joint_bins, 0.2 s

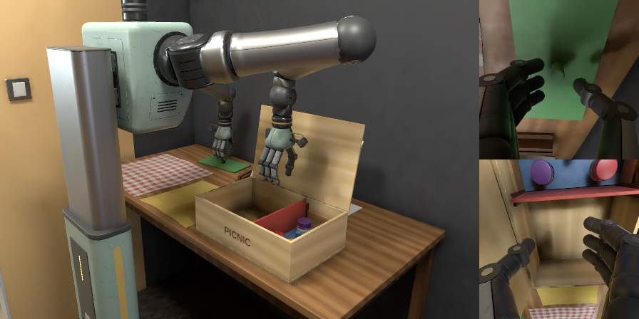R joints 109 60 -120 139 -75 -3 -14, 347 -268 1014, -2 -1 -100, -100 -2 2, 60, tips 0 -39 145, 23 38 147, 0 38 147, -23 38 146. L joints 79 18 -130 29 -56 30 -57, 673 365 850, 0 1 -100, 99 16 0, 35, tips 0 27 144, 23 -27 146, 0 -26 146, -23 -26 146. Torso joints 841. Base. Camera -498 -1002 1437, 64 69 -32, 73 -68 0

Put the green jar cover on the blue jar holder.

128 128 128 128 128 128 128 121 128 128 128 128 128 128 128 128 128 128 128 128 117 116 117 103 134 144 128 76 128 130 129 128 128 129 128 127 129 128 127 129 128 128 128 128
